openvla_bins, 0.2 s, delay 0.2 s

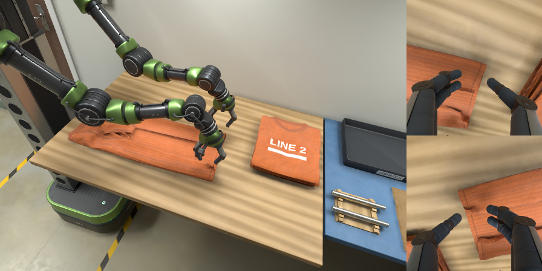R 22 88 962, -6 69 72, -91 -33 24, 45, tips 0 -32 146, 12 30 147, -12 31 147. L 78 -54 1103, -6 69 72, 99 14 -5, 45, tips 0 32 146, 12 -31 146, -12 -31 147. Base. Camera 843, 6 -69 -72

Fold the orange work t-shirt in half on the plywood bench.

129 137 133 128 124 128 88 128 128 128 128 127 128 128 128 128 129 136 134 129 127 132 88 128 127 128 128 129 128 128 128 128 128 128 128
